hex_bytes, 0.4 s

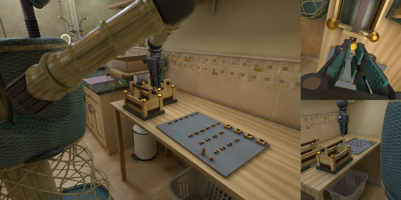R 24 267 948, 0 100 -1, 79 1 62, 12. Base. Camera 491, -1 36 93, 100 3 0

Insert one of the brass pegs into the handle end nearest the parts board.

807806825800800800FF8800800800
